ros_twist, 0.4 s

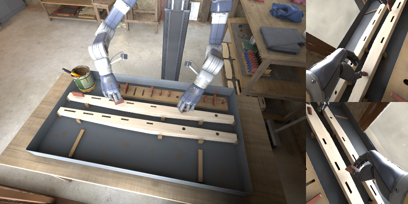R 523 -230 126, 0 1 -100, 85 53 0, 7, tips 15 36 124, 24 59 126, 6 59 125, -10 43 56, -22 42 51. L 510 110 110, 3 -1 -100, -82 57 -3, 26, tips 15 -26 124, 24 -67 125, 6 -67 125, -10 -40 66, -21 -39 60. Base. Camera 966 38 744, -58 -11 -80, -18 98 -1

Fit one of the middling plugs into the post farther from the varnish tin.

right_twist: {linear: {x: 0.143, y: -0.095, z: -0.001}, angular: {x: 0.00, y: 0.00, z: -1.02}}
right_gripper: {position: 0.000}
right_thumb: {thumb_x: 0.000, thumb_y: 0.000, thumb_z: 0.000}
right_index: {index_x: 0.000, index_y: 0.000, index_z: 0.000}
right_middle: {middle_x: 0.000, middle_y: 0.000, middle_z: 0.000}
right_ring: {ring_x: 0.000, ring_y: 0.000, ring_z: 0.000}
right_little: {little_x: 0.000, little_y: 0.000, little_z: 0.000}
left_twist: {linear: {x: 0.000, y: -0.001, z: 0.000}, angular: {x: 0.00, y: 0.00, z: 0.00}}
left_gripper: {position: 0.026}
left_thumb: {thumb_x: 0.000, thumb_y: 0.000, thumb_z: 0.000}
left_index: {index_x: 0.000, index_y: 0.000, index_z: 0.000}
left_middle: {middle_x: 0.000, middle_y: 0.000, middle_z: 0.000}
left_ring: {ring_x: 0.000, ring_y: 0.000, ring_z: 0.000}
left_little: {little_x: 0.000, little_y: 0.000, little_z: 0.000}
cmd_vel: {linear: {x: 0.000, y: 0.000}, angular: {z: 0.000}}
